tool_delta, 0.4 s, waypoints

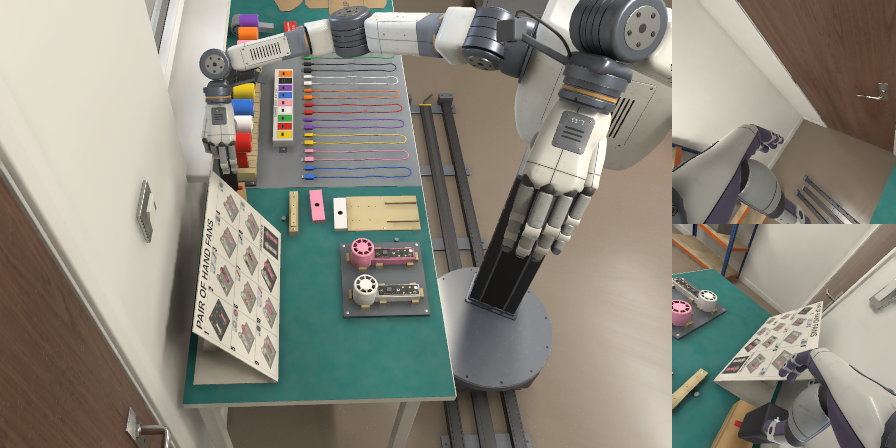R -227 1091 1013, 2 100 -3, 6 -3 -100, 61, tips 14 9 124, 24 84 125, 6 85 125, -10 40 66, -21 39 60. L 243 568 453, 0 100 0, 41 0 91, 96, tips 15 12 123, 21 -106 124, 4 -106 125, -13 -107 122, -28 -104 102. Base. Camera 1342, 2 80 60, 100 -2 0

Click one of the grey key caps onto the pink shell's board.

R500501500500500500502t501488501i495514501m499470481r500500499l501500500 L501500499 B500500500
